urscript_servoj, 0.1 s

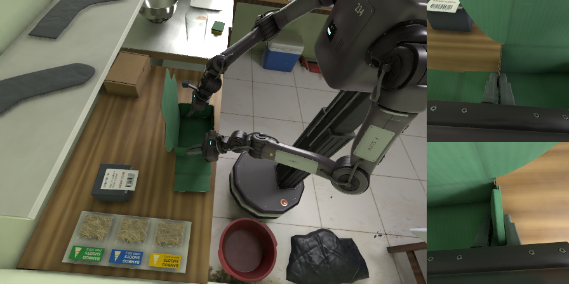R joints 37 17 -62 69 -33 -55 90, 572 -48 30, 42 1 -91, 0 -100 -1, 18. L joints -2 28 -36 91 18 -25 30, 553 181 63, 85 -6 -53, -6 -100 1, 3. Torso joints 877. Base. Camera 527 607 824, -8 -53 -85, -100 -1 10
servoj([0.6486, 0.2887, -1.0739, 1.1969, -0.5844, -0.9516, 1.5655]) # right
rq_move(213) # right
servoj([-0.0419, 0.4806, -0.6203, 1.5920, 0.3146, -0.4440, 0.5276]) # left
rq_move(248) # left
set_torso([0.877])
set_base([0.000, 0.000, 0.0000])

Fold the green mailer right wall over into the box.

servoj([0.6503, 0.2799, -1.0762, 1.1928, -0.5826, -0.9687, 1.5707]) # right
rq_move(226) # right
servoj([-0.0378, 0.4758, -0.6230, 1.5792, 0.3236, -0.4398, 0.5225]) # left
rq_move(243) # left
set_base([0.000, 0.000, 0.0003])
